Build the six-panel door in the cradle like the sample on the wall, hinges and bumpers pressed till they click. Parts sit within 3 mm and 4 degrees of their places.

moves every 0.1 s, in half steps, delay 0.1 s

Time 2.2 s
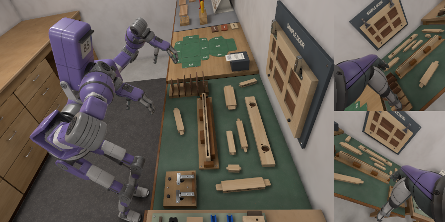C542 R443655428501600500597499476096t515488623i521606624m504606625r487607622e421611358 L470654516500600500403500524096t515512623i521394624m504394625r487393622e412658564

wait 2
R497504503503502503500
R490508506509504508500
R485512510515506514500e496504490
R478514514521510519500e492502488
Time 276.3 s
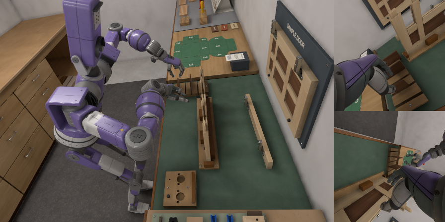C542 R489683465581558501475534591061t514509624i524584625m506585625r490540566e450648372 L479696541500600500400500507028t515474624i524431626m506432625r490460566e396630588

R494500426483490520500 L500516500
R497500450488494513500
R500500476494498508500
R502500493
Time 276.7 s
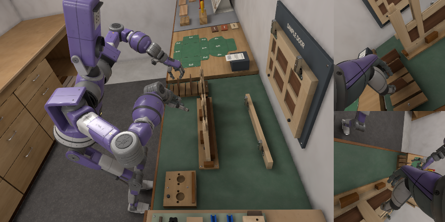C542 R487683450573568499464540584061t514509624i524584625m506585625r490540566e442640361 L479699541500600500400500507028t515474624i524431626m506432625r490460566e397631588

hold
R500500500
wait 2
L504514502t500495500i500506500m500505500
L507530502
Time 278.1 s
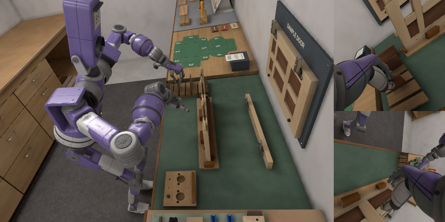C542 R487683450573568499464540585061t514509624i524584625m506585625r490540566e442640361 L480706542500600500400500507005t515465624i524445626m506444625r490460566e399634587

Lt500494498i499504499m500502499r500500499
Lt501487495i498506497m500503497r500500497
Lt502481493i498509497m500505496
Lr500500497
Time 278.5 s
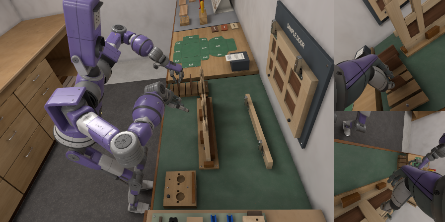C542 R487683450573568499464540585061t514509624i524584625m506585625r490540566e442640361 L480706541500600500400500507002t515464624i524448626m506446625r490460565e399634587

L500496500m499507496r500500497
L500482500i497510496
L500466500m499507497r500500497
L500442500
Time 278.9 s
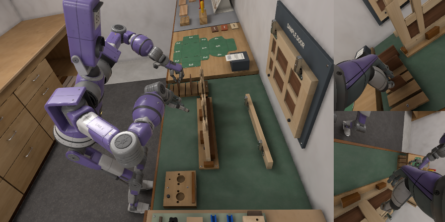C542 R487683450573568499464540585061t514509624i524584625m506585625r490540566e442640361 L480705541500600500400500507001t515463624i525448626m506447624r490460561e399633587

L500422497i497509496r500499497
L506402492
L511392482
L521398463498498501500r500499498
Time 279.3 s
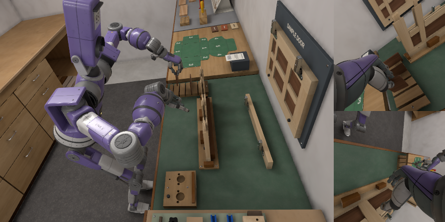C542 R487683450573568499464540585061t514509624i524584625m506585625r490540566e442640361 L481685540500600500400500507001t515463624i524448626m506446625r490459558e397630587

L531404444501496502500
L535410433503496503500e622570474
Re499492498 L535414427504496502500e641552452
L537416423507494502500e647530434
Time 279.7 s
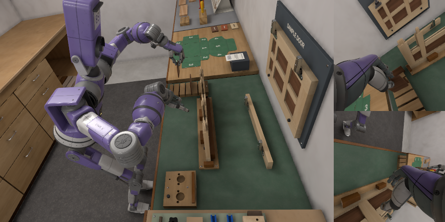C542 R487683450573568499464540585061t514509624i524584625m506585625r490540566e442640361 L486667530499600500400499505001t515463624i524448626m506446625r490458556e413640585

L537418420508492503500e639492422
L540426415508494503500e615450422
L543430412507496502500e586420428
L549438413503498497500e563412432
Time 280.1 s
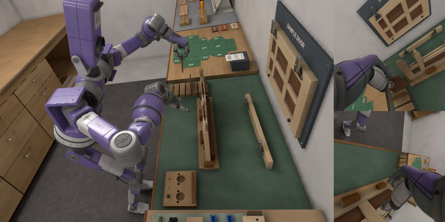C542 R487684450573569499464540585061t514509624i524584625m506585625r490540566e442639361 L495650513497600505400497501001t515463624i524448626m506446625r490458556e442638569

Re500498500 L556450418498502494500e547428438
L563474432491508489500e532468454
L569494448487514488500
L555512471489510491500
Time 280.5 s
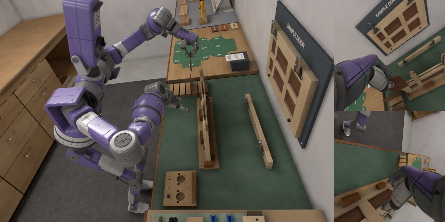C542 R487684450573568499464540585061t514509624i524584625m506585625r490540566e442639361 L507639495500600505400500502001t515463624i524448626m506446625r490458556e453624556

L536522490495504494500
L517516498t504483494r500499500
L504506502
hold
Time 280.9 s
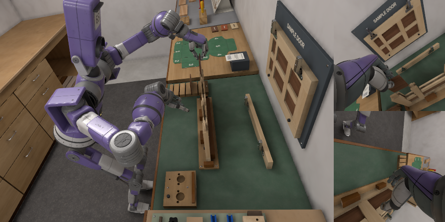C542 R487683450573568499464540585061t514509624i524584625m506585625r490540566e442639361 L515642491504600500400504507001t515463624i524448626m506446625r490457556e455627553

hold
hold
L501502502500498500500
L501502502499492498500
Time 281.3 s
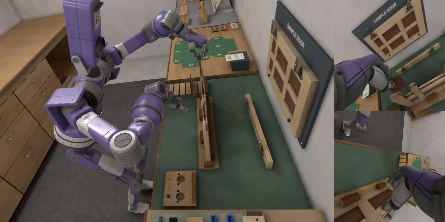C542 R487683450573568499464540585061t514509624i524584625m506585625r490540566e442639361 L515642492504600500400504506001t515463624i524448626m506446625r490457556e455627553

L500504500499492498500
L500508500500496500500
L500512500
L500512500
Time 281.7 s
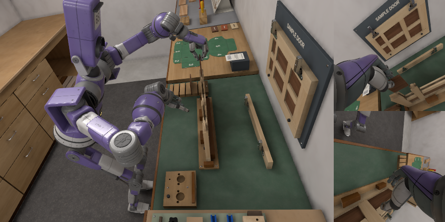C542 R487683450573568499464540585061t514509624i524584625m506585625r490540566e442639361 L516644492505600500400505502001t515463624i524448626m506446625r490457556e455628553

L500512500
L500512500
L500512500
L500510500
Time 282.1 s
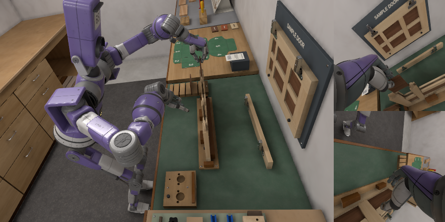C542 R487683450573568499464540585061t514509624i524584625m506585625r490540566e442639361 L516646492505600500400505502001t515463624i524448626m506446625r490457556e455629554

L500510500
L500510500
L500512500
L500512500
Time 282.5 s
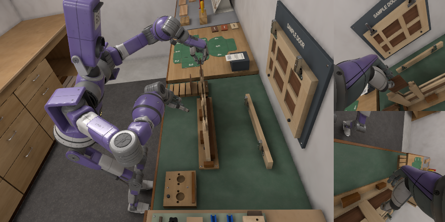C542 R487683450573568499464540585061t514509624i524584625m506585625r490540566e442639361 L516649492505600500400505502001t515463624i524448626m506446625r490457556e455630554

L500512500
L500510500
L500510500
L500512500
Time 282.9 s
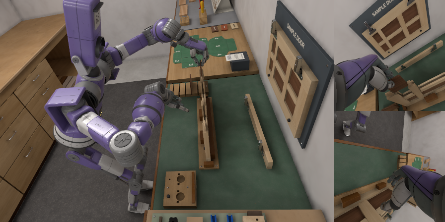C542 R487683450573568499464540585061t514509624i524584625m506585625r490540566e442639361 L516651492505600500400505502001t515463624i524448626m506446625r490457556e455631555

L498512501
hold
L500502500
hold
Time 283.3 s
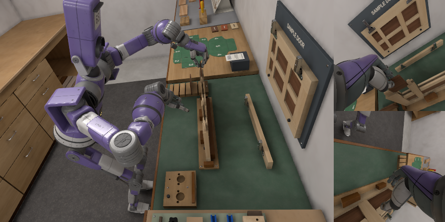C542 R487683450573568499464540585061t514509624i524584625m506585625r490540566e442639361 L515653492505600500400505502001t515463624i524448626m506446625r490457556e455633555

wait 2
L500512500498500501500
L500528500
L500544500e492514512
L500554500
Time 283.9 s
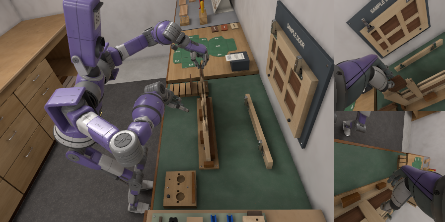C542 R487683450573568499464540585061t514509624i524584625m506585625r490540566e442639361 L515657492504600499400504502001t515463624i524448626m506446625r490457556e454635556

L500556500
L499550498
L500538500
L500524500
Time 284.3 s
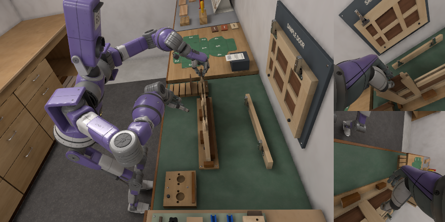C542 R487683450573568499464540585061t514509624i524584625m506585625r490540566e442639361 L515667492504600499400504502001t515463624i524448626m506446625r490457556e453639557

L500512500
hold
hold
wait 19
R498502491498498501500 Lt501491497i499505498m500504498
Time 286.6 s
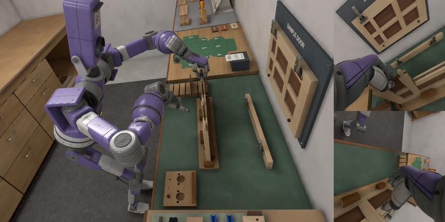C542 R487683450573568499464540585061t514509624i524584625m506585625r490540566e442639361 L515670492504600499400504502001t515463624i524448626m506446625r490457556e453640558

R497504481498496504500 Lt500499500i500501500m500501500
R495506470498496507500 Lt500501500i500499500m500499500
R494508460495494510500 Lt500501500i500498500m500498500
R493510446495492512500 Lt500502500i500498500m500498500
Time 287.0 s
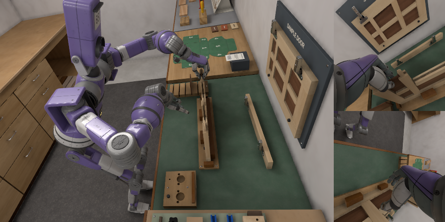C542 R486685445570571500460540583061t515509624i524584625m506585625r490540566e438639357 L515670492504600499400504502004t515465624i524446626m506445625r490457556e453640558

R490510437495490515500 L500496500t500502500i500497500m500497500
R490512430496488517500 L499482498t500508500i499490500m500491500r500501503
R490514430496488517500 L498466501t500510500i500487500m500488500r500502506
R490514430493490517500 L504446510498502501500t500507500r500503507
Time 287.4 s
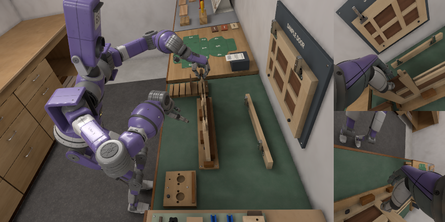C542 R484687434563578502451538578061t514509624i524584625m506585625r490540566e432639352 L515669492504600499400504502011t515468624i524442626m506441625r490457557e453640557

R492512436492490515500 L510430523r500502506
R492510448495492512500 L516432552498504501500r500501504e484468519
R493508458496494511500 L520446578497504503500e472474532
R495506467497496508500 L518482598497502503500
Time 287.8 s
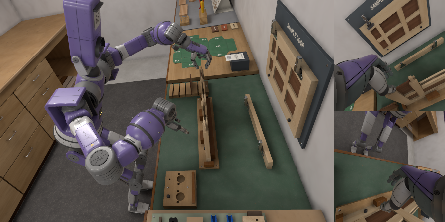C542 R482690420554584503441535573061t514509624i524584625m506585625r490540566e425639347 L517656497503600498400504504028t515475624i524432626m506432625r490460565e452634559

R497504479497496505500 L512524603500502503500r500500501
R499504490 L509558596
L504572581
L500584571
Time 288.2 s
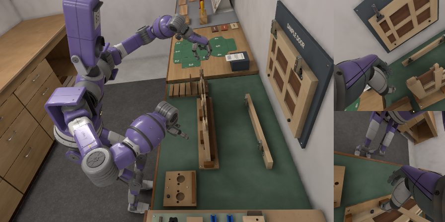C542 R481691415550586503438534570061t514509624i524584625m506585625r490540566e424639346 L520661520501600497400502506028t515475624i524432626m506432625r490460566e439638571

L498592565501500502500
L499598557503502503500e464520523
L498600547504502502500e470518518
L497596537e476520512
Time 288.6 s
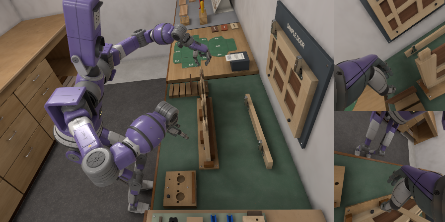C542 R481691415550586503438534570061t514509624i524584625m506585625r490540566e424639346 L520681534500600499400500507028t515475624i524432626m506432625r490460566e431643576

L498584525
L499562511
L500544503501502502500
L500520500
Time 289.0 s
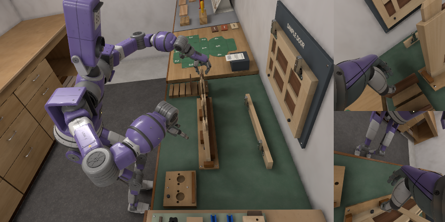C542 R481691415550586503438534570061t514509624i524584625m506585625r490540566e424639346 L519696538500600499400500507028t515475624i524432626m506432625r490460566e429646577

hold
hold
L500500500
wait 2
L499516498t500495500i499507499m500505500
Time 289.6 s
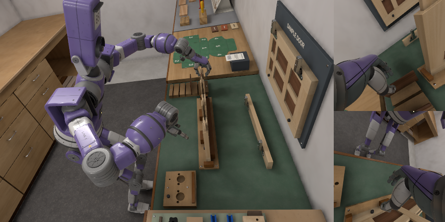C542 R481691415550586503438534570061t514509624i524584625m506585625r490540566e424639346 L519699538499600500400499508028t515475624i524432626m506432625r490460566e429647577

L500530497502498499500
L502536499i500507500m500505500
L502532499t500496500i500505500m500505500
L500520500t500496500i500505500m500505500
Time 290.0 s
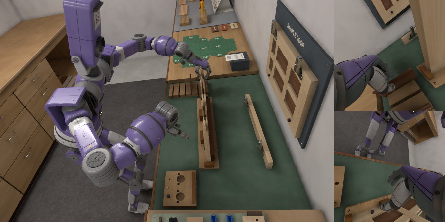C542 R481691415550586503438534570061t514509624i524584625m506585625r490540566e424639346 L520705538500600500400500507017t515470624i524439626m506437625r490460566e430649576

Lt500496500i500506500m500505500
Lt500496500i500505500m500505500
Lt500496500i500505500m500505500
Lt500496500i500505500m500505500
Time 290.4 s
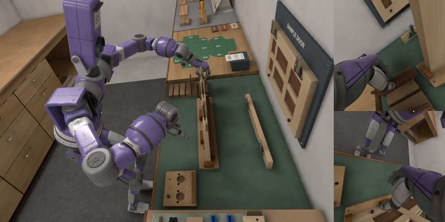C542 R481691415550586503438534570061t514509624i524584625m506585625r490540566e424639346 L520707538500600500400500507006t515465624i524445626m506443626r490460566e430650576

Lt499500500i500501500m500505500
Lt500494498i499504498m500502498r500500499
Lt501487495i498506497m499504497r500500497
Lt502481493i498508496m499505496
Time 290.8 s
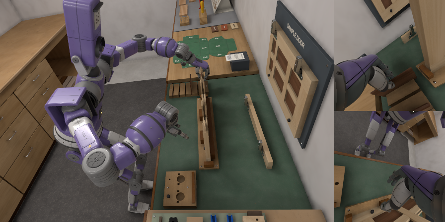C542 R481691415550586503438534570061t514509624i524584625m506585625r490540566e424639346 L520707538500600500400500507002t515464624i524447626m506446625r490460565e430650576

Lt502483494m499506497r500500497
L500498500i498509496m500507496r500500497
L500484500m500507497
L500464500r500500497
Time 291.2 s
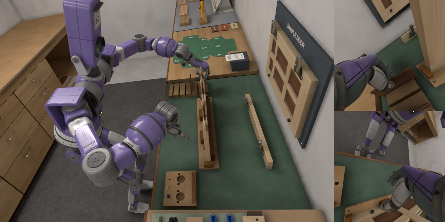C542 R481691415550586503438534570061t514509624i524584625m506585625r490540566e424639346 L519706538500600500400500507001t515463624i524447625m506447625r490460561e430650576

L500440500
L497420500r500499497
L490402498500504500500
L479390494497506500500e486462512
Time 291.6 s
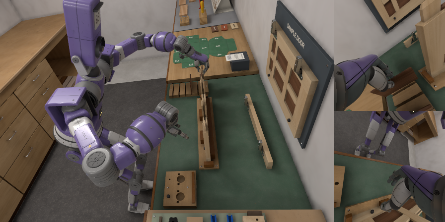C542 R481691415550586503438534570061t514509624i524584625m506585625r490540566e424639346 L519689538500600500400500508001t515463624i524447625m506446625r490459558e429645577

L462396483496510501500r500499498
L448404471496514501500
L445410452493514501500
L452416436494510502500r500498499
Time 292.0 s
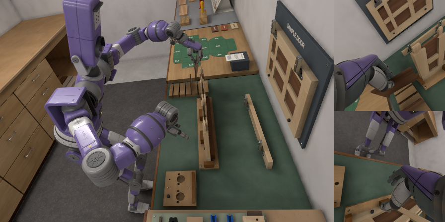C542 R481691415550586503438534570061t514509624i524584625m506585625r490540566e424639346 L510669533501600497401501515001t515463624i524447625m506446625r490458556e426639580

L460424423495504504500
L467428412495502504500
L474436406e557472464
L479440399496500501500
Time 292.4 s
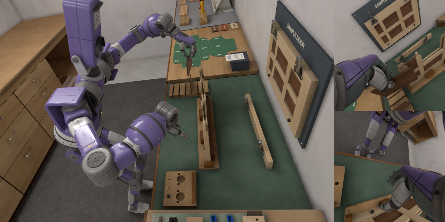C542 R481691415550586503438534570061t514509624i524584625m506585625r490540566e424639346 L501651513499600494402500518001t515463624i524447625m506446625r490457555e435633575

L486448395498496501500
L492454390498494501500
L503460387500494500500
Re499500498 L510468389502492499500e568460410
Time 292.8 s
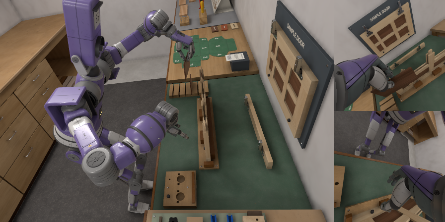C542 R481691415550586503438534570061t514509624i524584625m506585625r490540566e424639346 L500641490498600493401500515001t515463624i524447625m506446625r490456555e451627559

L520476388505492496500e560456401
L531486392506492495500
L542502405508492493500
L549514426508492491500
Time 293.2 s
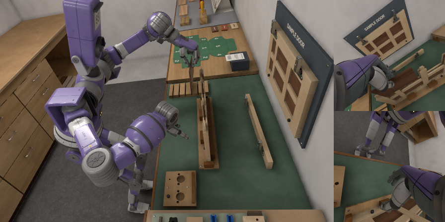C542 R481691415550586503438534570061t514509624i524584625m506585625r490540566e424639346 L506638467502600498400502508001t515463624i524447625m506446625r490456555e462620537

R500500500 L543522458
L531524484
L517518501
L505506503
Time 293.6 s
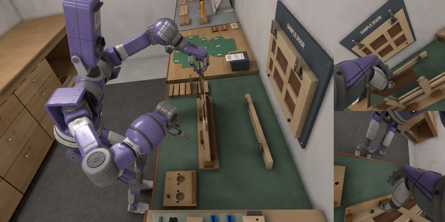C542 R481691415550586503438534570061t514509624i524584625m506585625r490540566e424639346 L513642461504600500400504507001t515463624i524447625m506446625r490456555e465621531

hold
hold
hold
hold
L502502499504496502500
